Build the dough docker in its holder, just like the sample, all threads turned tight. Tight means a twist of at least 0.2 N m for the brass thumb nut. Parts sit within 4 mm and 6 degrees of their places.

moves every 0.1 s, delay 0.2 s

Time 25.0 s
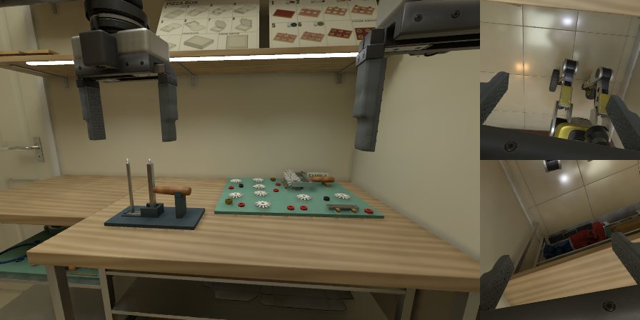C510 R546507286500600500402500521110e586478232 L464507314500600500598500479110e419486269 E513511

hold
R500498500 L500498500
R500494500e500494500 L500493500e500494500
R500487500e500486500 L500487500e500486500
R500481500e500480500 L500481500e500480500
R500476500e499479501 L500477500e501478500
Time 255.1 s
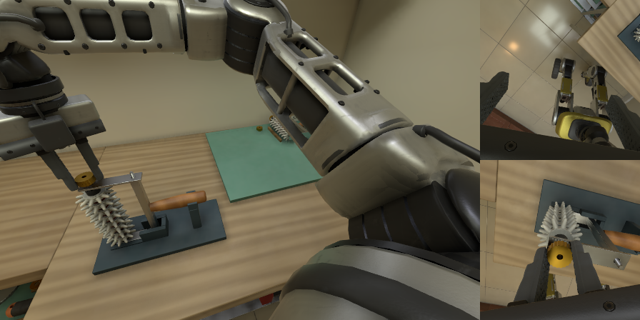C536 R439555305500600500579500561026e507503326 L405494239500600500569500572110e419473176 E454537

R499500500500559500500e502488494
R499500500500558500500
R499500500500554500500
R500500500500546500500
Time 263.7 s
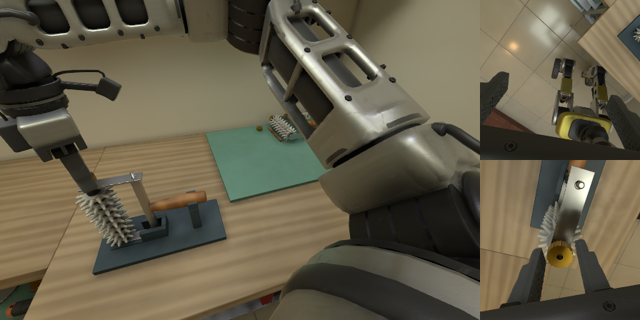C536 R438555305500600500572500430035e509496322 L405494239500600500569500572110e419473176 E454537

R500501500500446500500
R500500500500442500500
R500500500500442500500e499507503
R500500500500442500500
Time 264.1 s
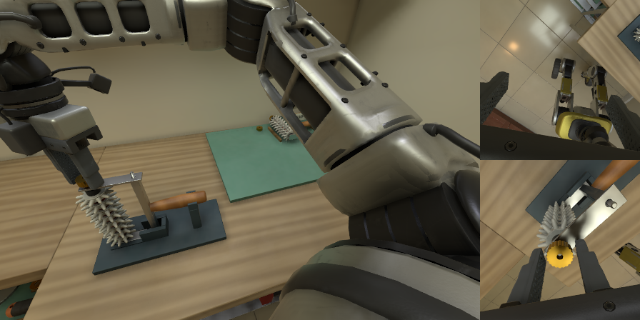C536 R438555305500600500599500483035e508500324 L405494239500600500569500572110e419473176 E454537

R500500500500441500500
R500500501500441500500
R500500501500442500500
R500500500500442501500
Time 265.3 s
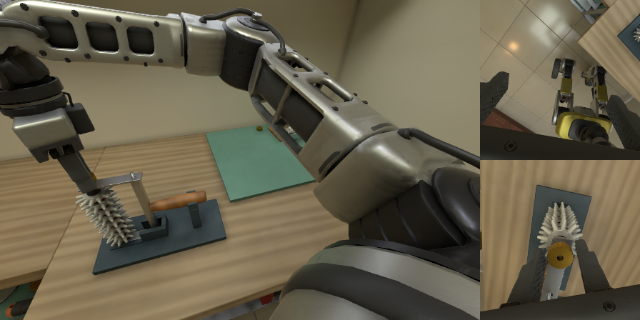C536 R438555305500600500426500567035e506511328 L405494239500600500569500572110e419473176 E454537

R500501500500442500500
R500500500500442500500e498502500
R500500500500441500500
R500500500500441500500
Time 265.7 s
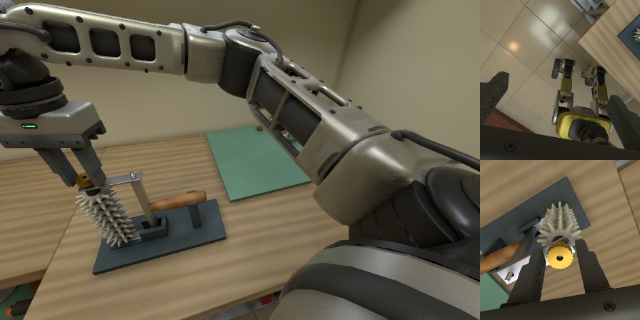C536 R438555305500600500401500488035e505514329 L405494239500600500569500572110e419473176 E454537

R500501500500443500500
R500500500500450500500
R500500500500460500500
R500500500500476500500
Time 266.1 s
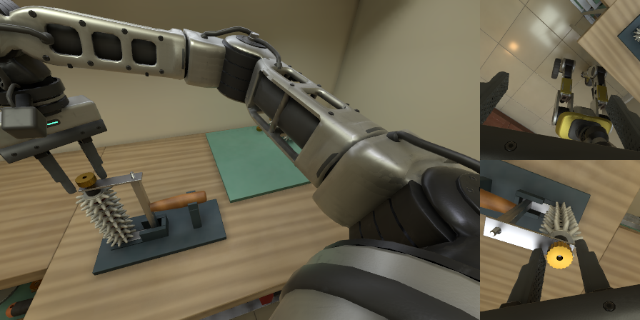C536 R438555305499600500444500417035e505516329 L405494239500600500569500572110e419473176 E454537

hold
hold
hold
R500500500500500500487
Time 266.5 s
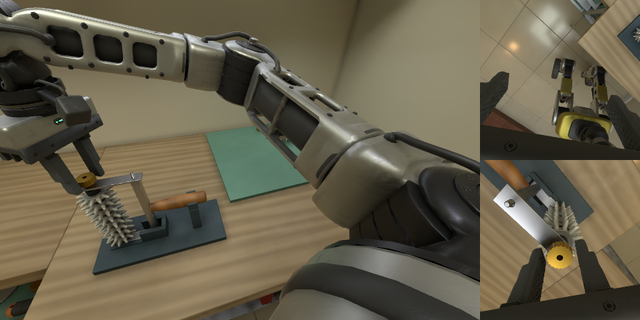C536 R438555305499600500479500402035e505517329 L405494239500600500569500572110e419473176 E454537

hold
hold
hold
R500500500500509500495
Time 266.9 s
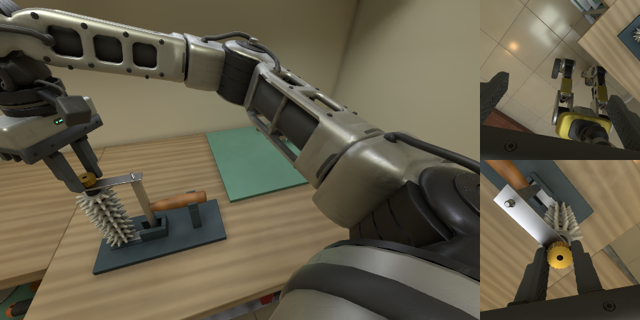C536 R438555305499600500479500402026e505517329 L405494239500600500569500572110e419473176 E454537

R500500500500523500500
R500500500500538500500
R500500500500550500500
R500500499500556500500e500492498
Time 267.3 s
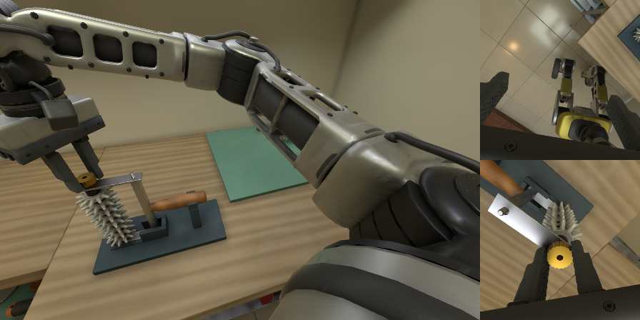C536 R438555305499600500458500409026e505517329 L405494239500600500569500572110e419473176 E454537

R500500499500558500500
R500500500500559500500
R499500500500559500500
R499500500500559500500
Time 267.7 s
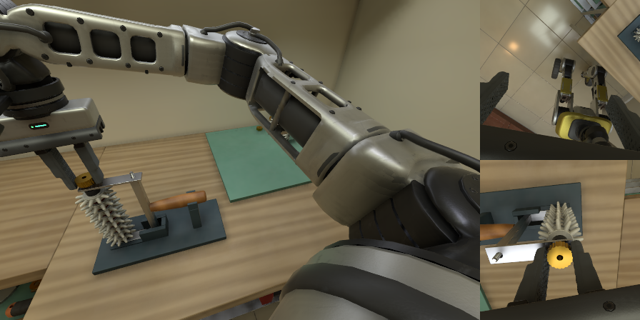C536 R438555305500600501405500468026e505514329 L405494239500600500569500572110e419473176 E454537

R499500500500558500500
R500500500500558500500e502491498
R500500499500559500500
R500500499500559500500
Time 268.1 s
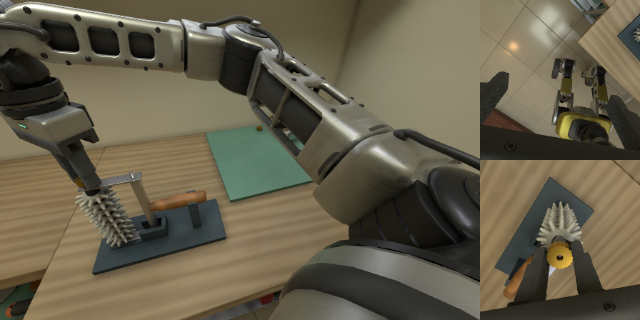C536 R438555305500600500414500551026e505512328 L405494239500600500569500572110e419473176 E454537

R499500499500559500500
R499500500500558500500
R499500500500558500500
R499500500500559500500e503489497
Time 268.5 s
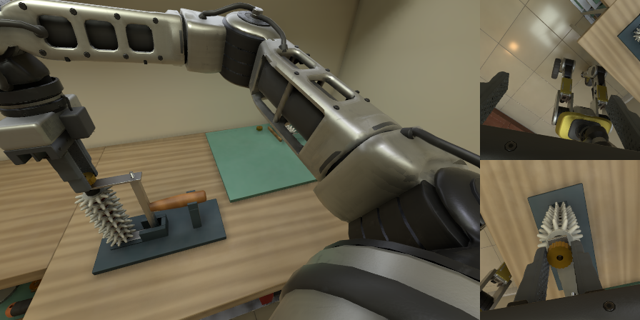C536 R439555305501600500483500598026e506509327 L405494239500600500569500572110e419473176 E454537

R499500500500559500500
R499500500500558500500
R500500500500558500500
R500500500500559500500
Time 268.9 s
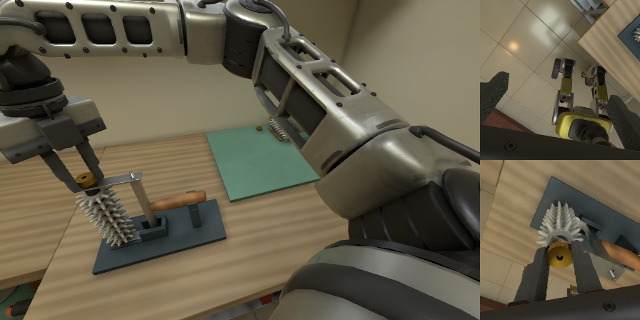C536 R438555305501600500563500578026e507505326 L405494239500600500569500572110e419473176 E454537

R499500500500559500500
R499500500500559500500
R499500500500558500500e502487494
R500500500500554500500
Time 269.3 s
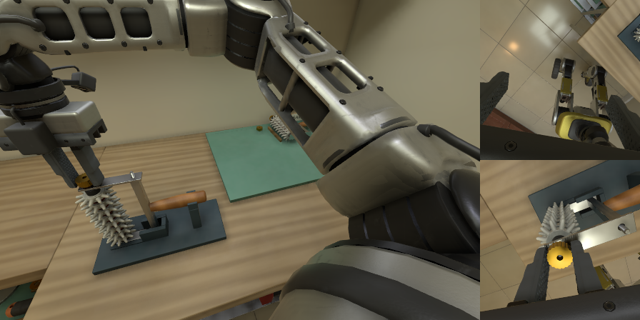C536 R438555305500600499600500503026e508502325 L405494239500600500569500572110e419473176 E454537

R500500500500546500500
R500500500500532500500
R500500500500515499500
hold
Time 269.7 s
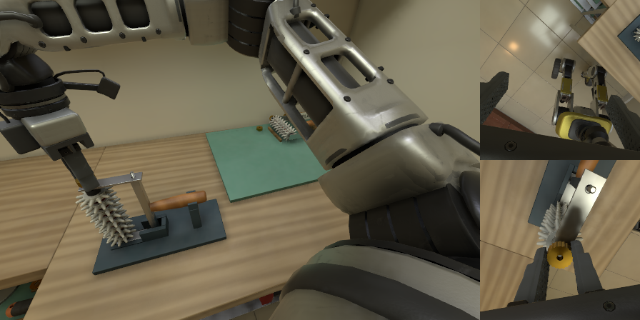C536 R438555305499600500577500436026e509497323 L405494239500600500569500572110e419473176 E454537

R500500500500500500500
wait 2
R500500500500500500510
R500500500500500500509
hold
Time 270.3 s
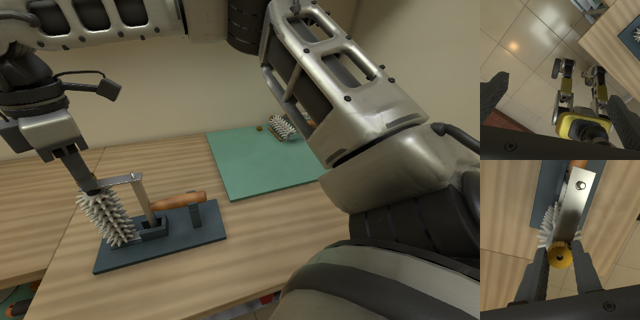C536 R438555305500600500572500430026e509496322 L405494239500600500569500572110e419473176 E454537

hold
R500500500500492500500
R500500500500477500500
R500500500500462500500
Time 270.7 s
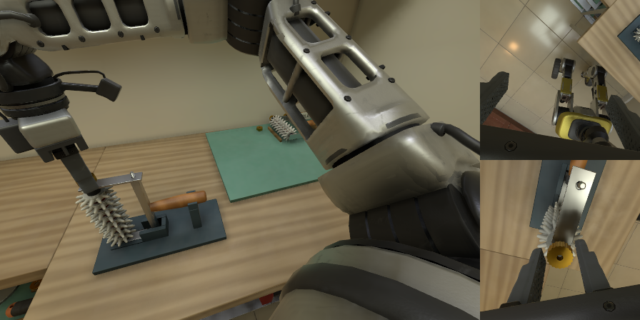C536 R438555305500600500572500430035e509496322 L405494239500600500569500572110e419473176 E454537

R500500500500450500500
R500500500500444500500
R500500500500442500500
R500500500500441500500
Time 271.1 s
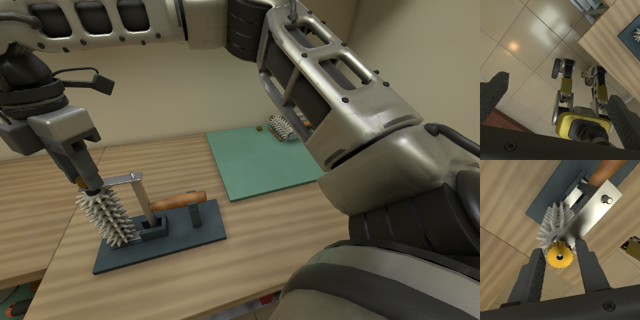C536 R439555305500600500596500474035e508499324 L405494239500600500569500572110e419473176 E454537

R500500500500441501500
R499500500500442501500e499507503
R500500500500442500500
R500500500500441500500
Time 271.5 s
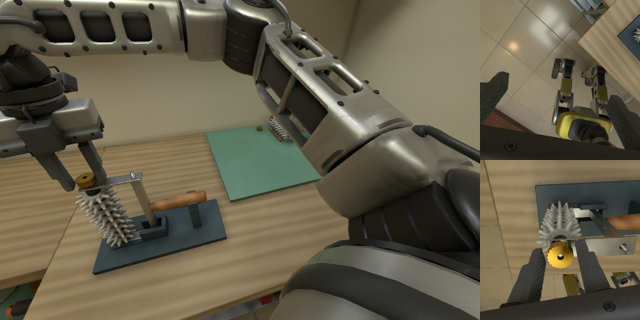C536 R438555305500600500583500556035e507504326 L405494239500600500569500572110e419473176 E454537

R500500500500441500500
R500501500500442500500
R500500500500442500500
R500500500500442500500
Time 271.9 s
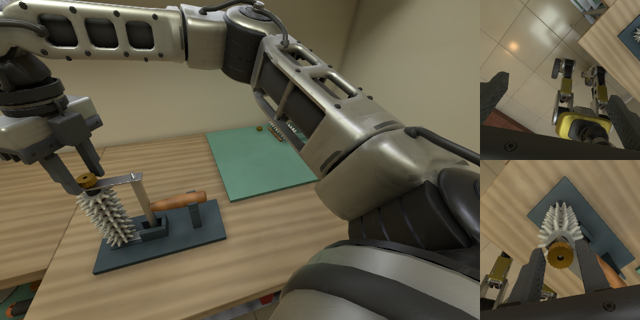C536 R438555305500600500512500599035e507508327 L405494239500600500569500572110e419473176 E454537

R500500500500442500500e499504501
R500501500500441500500
R500500500500441500500
R500500500500442500500
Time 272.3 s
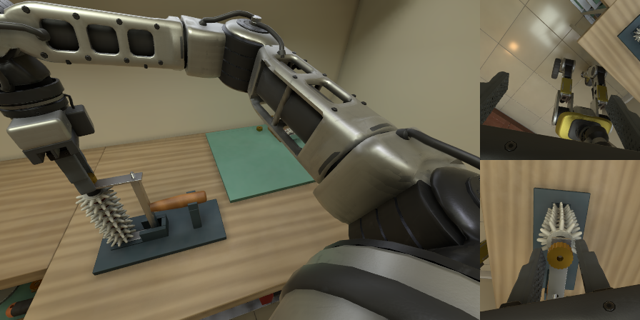C536 R438555305501600500434500575035e506511328 L405494239500600500569500572110e419473176 E454537

R500500500500442500500
R500500500500441500500
R500500500500441500500
R500500500500442500500
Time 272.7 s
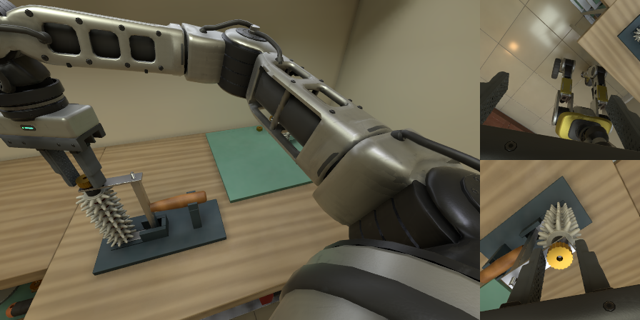C536 R438555305500600500400500499035e505514329 L405494239500600500569500572110e419473176 E454537

R500500500500442500500e499503500
R500500500500446500500
R500500500500454500500
R500500500500468500500
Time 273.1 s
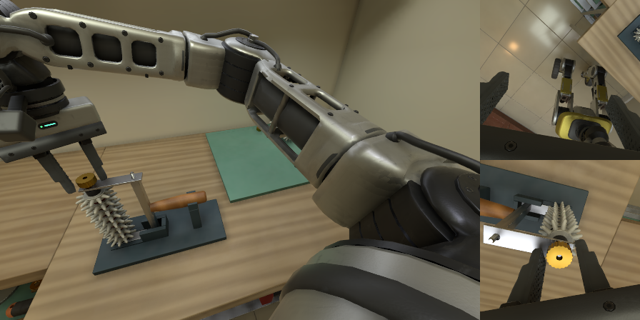C536 R438555305500600500436500424035e505516329 L405494239500600500569500572110e419473176 E454537

R500500500500485500500
hold
hold
R500500500500500500465
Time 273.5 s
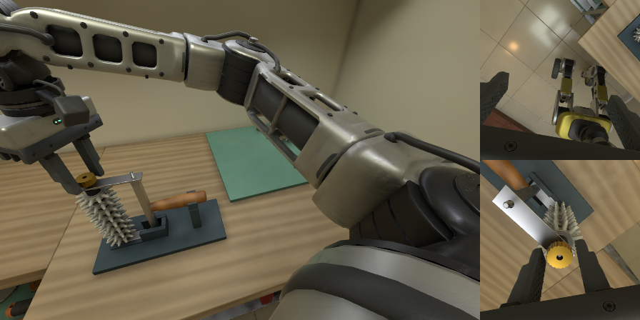C536 R438555305499600500478500402035e505517329 L405494239500600500569500572110e419473176 E454537

hold
hold
hold
R500500500500503500500
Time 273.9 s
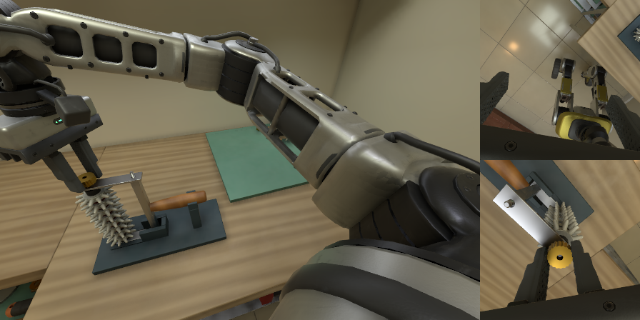C536 R438555305499600500479500402026e505517329 L405494239500600500569500572110e419473176 E454537

R500500500500516500500
R500500500500532500500
R500500500500547500500
R500500500500556500500
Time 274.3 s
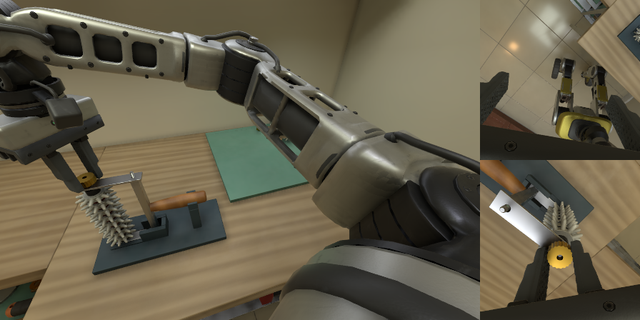C536 R438555305499600500464500407026e505517329 L405494239500600500569500572110e419473176 E454537

R500500499500560500500e502492499
R500500499500560500500
R500500500500560500500
R499500500499561500500
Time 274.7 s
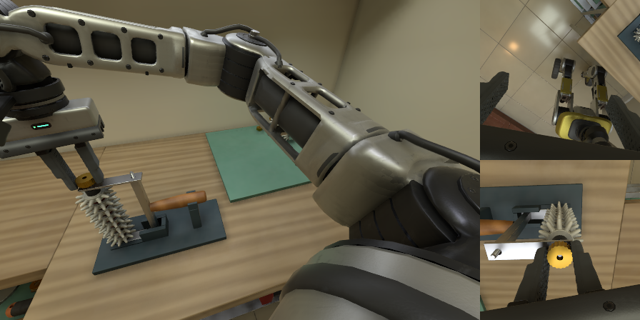C536 R439555305500600501407500462026e505515329 L405494239500600500569500572110e419473176 E454537

R499500500499561500500
R499500499500561500500e502491498
R500500499500561500500
R500500499500561500500
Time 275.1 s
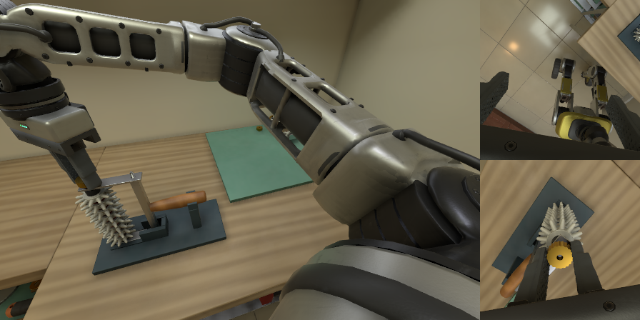C536 R438555305500600500412500548026e505513328 L405494239500600500569500572110e419473176 E454537

R499500500500560500500
R499500500500560500500
R499500500500561500500
R500500500500561500500e502489497
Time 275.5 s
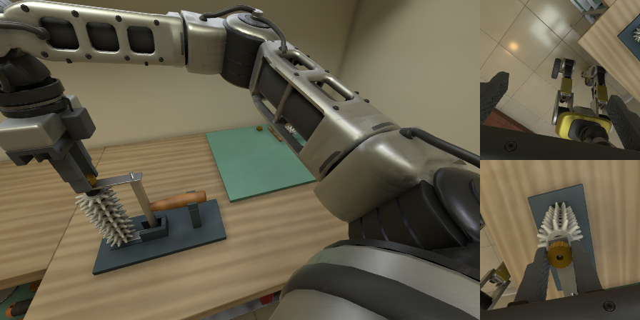C536 R438555305500600500482500598026e506509328 L405494239500600500569500572110e419473176 E454537

R500500500500561500500
R499500499500560500500
R499500500500554500500
R499500500500548500500
